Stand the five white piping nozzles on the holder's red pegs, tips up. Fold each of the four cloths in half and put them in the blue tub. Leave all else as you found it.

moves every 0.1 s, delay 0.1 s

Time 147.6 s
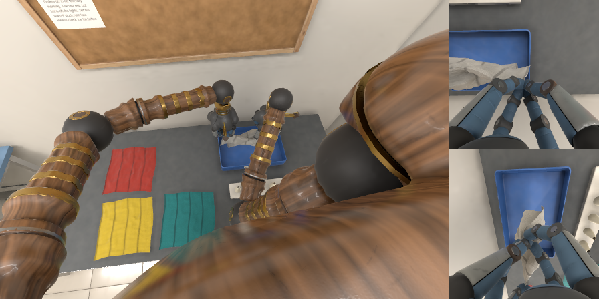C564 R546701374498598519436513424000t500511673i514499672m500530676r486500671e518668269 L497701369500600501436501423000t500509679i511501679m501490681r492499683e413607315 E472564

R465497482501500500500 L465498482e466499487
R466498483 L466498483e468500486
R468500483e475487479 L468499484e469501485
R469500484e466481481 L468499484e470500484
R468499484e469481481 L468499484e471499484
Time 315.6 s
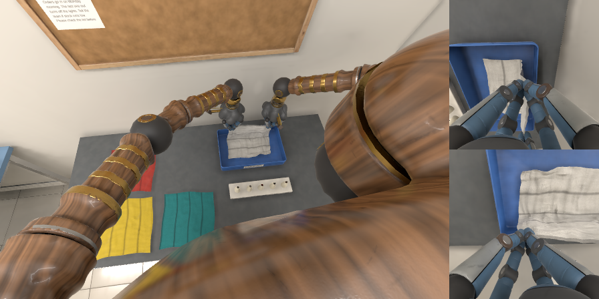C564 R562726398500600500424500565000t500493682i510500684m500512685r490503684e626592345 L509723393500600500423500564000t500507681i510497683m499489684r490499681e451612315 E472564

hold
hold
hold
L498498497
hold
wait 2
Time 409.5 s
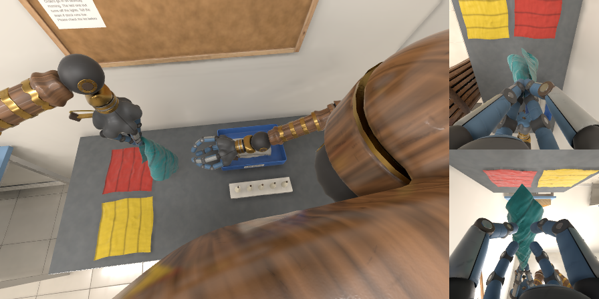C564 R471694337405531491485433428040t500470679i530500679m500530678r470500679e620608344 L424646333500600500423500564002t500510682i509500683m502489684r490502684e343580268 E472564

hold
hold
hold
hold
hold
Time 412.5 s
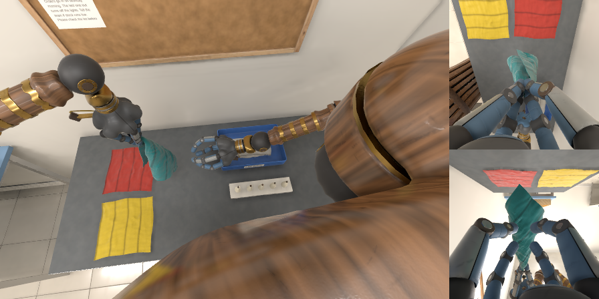C564 R471694337405531491485433428040t500470679i530500679m500530678r470500679e620608344 L424646333500600500423500564002t500510682i509500683m502489684r490502684e343580268 E472564

hold
hold
hold
hold
hold
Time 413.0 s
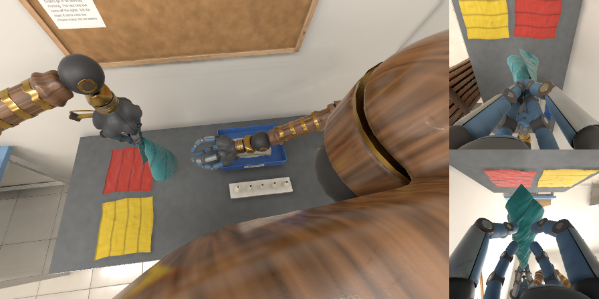C564 R471694337405531491485433428040t500470679i530500679m500530678r470500679e620608344 L424646333500600500423500564002t500510682i509500683m502489684r490502684e343580268 E472564

hold
hold
hold
hold
hold
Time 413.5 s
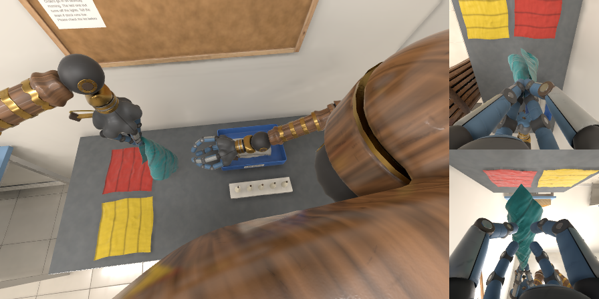C564 R471694337405531491485433428040t500470679i530500679m500530678r470500679e620608344 L424646333500600500423500564002t500510682i509500683m502489684r490502684e343580268 E472564

hold
hold
L501500499500498500500
L502500499500496500500
L502500499500495500500
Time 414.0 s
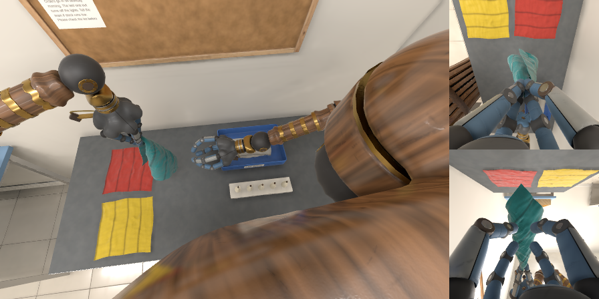C564 R471694337405531491485433428040t500470679i530500679m500530678r470500679e620608344 L425646333500600500422500562002t500510682i509500683m502489684r490502684e344580268 E472564

L502500499500494500500
L503500500500492500500
L504500500501491500500
L504501500501489500500e503502504
L504501501500488500500e504502506
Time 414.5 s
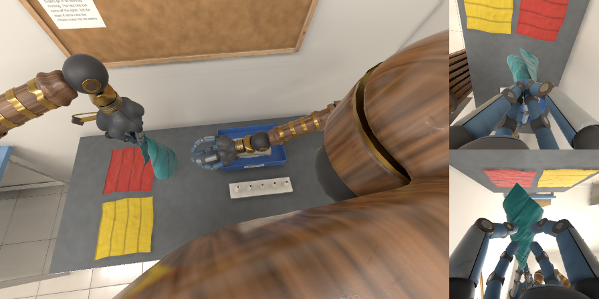C564 R471694337405531491485433428040t500470679i530500679m500530678r470500679e620608344 L426647334500600500414500550002t500510682i509500683m502489684r490502684e345582269 E472564

L505501501500487500500e504503506
L506501501500485500500
L506501501500483500500
L507501502500482500500
L507502502500482500500
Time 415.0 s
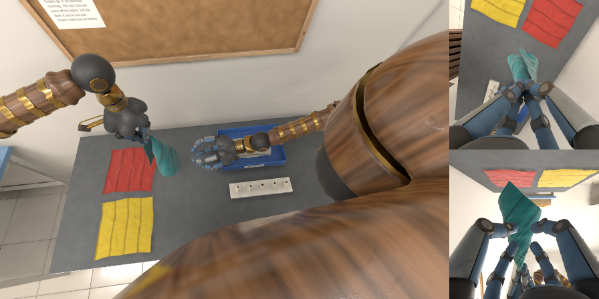C564 R471694337405531491485433428040t500470679i530500679m500530678r470500679e620608344 L429648335500600500403500524002t500510682i509500683m502489684r490502684e347584272 E472564

L507502502500482500500
L507502502501482500500
L507501502501482500500
L507501501500482500500e506505507
L507501502500482500500e505503507
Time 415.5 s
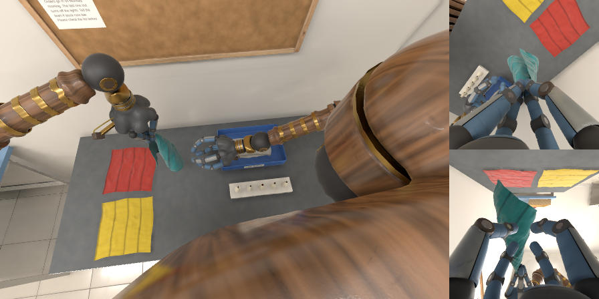C564 R471694337405531491485433428040t500470679i530500679m500530678r470500679e620608344 L434649337500600500401500489002t500510682i509500683m502489684r490502684e350588276 E472564

L507502502500482500500
L507502502500482500500
L506501502500482500500
L506501501501481500500
L507502501501481500500
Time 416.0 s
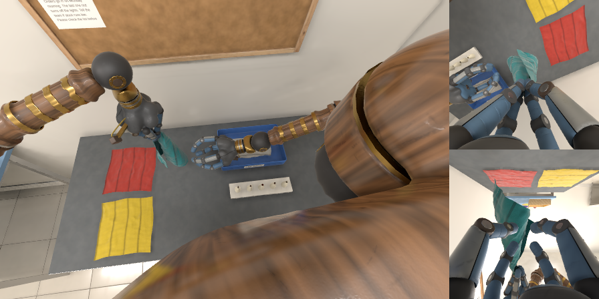C564 R471694337405531491485433428040t500470679i530500679m500530678r470500679e620608344 L437650339499600499410499456002t500510682i509500683m502489684r490502684e353591279 E472564

L507502502500482500500e505500507
L507502502500482500500e501486509
L507501502500482500500e501488508
L507501502500482499500e504499506
L507501501500482499500
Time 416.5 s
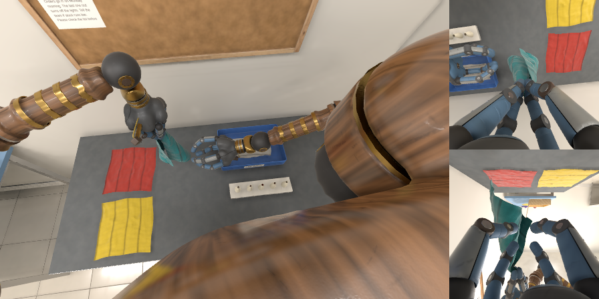C564 R471694337405531491485433428040t500470679i530500679m500530678r470500679e620608344 L441651341500600499431499427002t500510682i509500683m502489684r490502684e355590283 E472564

L506501501501483500500
L505501501501485500500
L505501501500486500500
L504501501500487500500
L504501501500489500500
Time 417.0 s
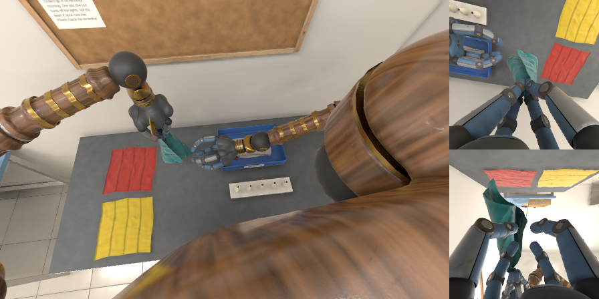C564 R471694337405531491485433428040t500470679i530500679m500530678r470500679e620608344 L445652343500600499456499410002t500510682i509500683m502489684r490502684e359593285 E472564

L504501500500490500500
L503500499501492500500
L502500499501493500500
L502500499500495500500
L501500499500496500500
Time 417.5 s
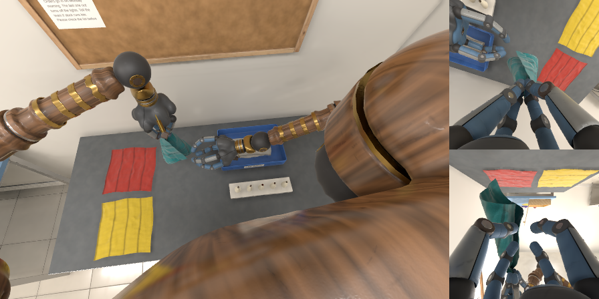C564 R471694337405531491485433428040t500470679i530500679m500530678r470500679e620608344 L447653343500600500471500404002t500510682i509500683m502489684r490502684e360596286 E472564

L500499499500497500500
L500499499
hold
hold
hold
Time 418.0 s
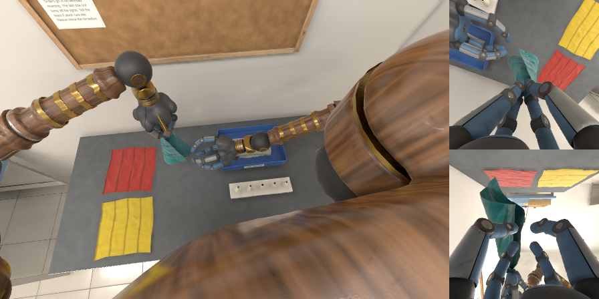C564 R471694337405531491485433428040t500470679i530500679m500530678r470500679e620608344 L447653344500600499475499403002t500510682i509500683m502489684r490502684e361596287 E472564

hold
hold
L498499498
hold
L499500498
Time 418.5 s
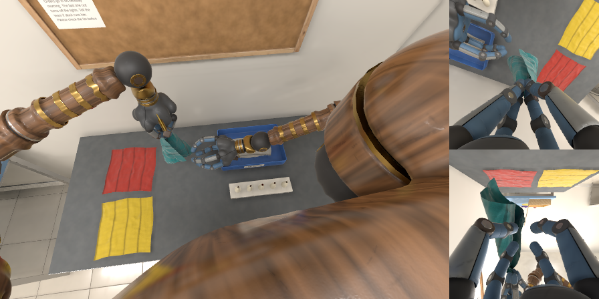C564 R471694337405531491485433428040t500470679i530500679m500530678r470500679e620608344 L447653344500600499474499403002t500510682i509500683m502489684r490502684e361596287 E472564

hold
hold
hold
hold
hold
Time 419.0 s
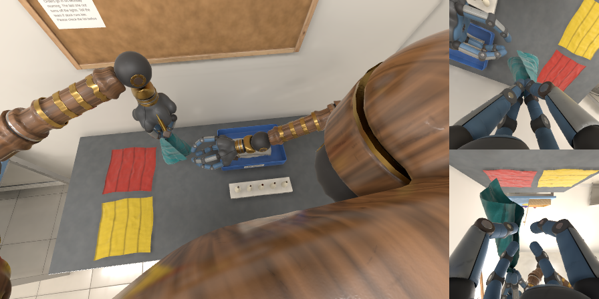C564 R471694337405531491485433428040t500470679i530500679m500530678r470500679e620608344 L447653344500600499474499403002t500510682i509500683m502489684r490502683e361597286 E472564

hold
hold
hold
hold
hold
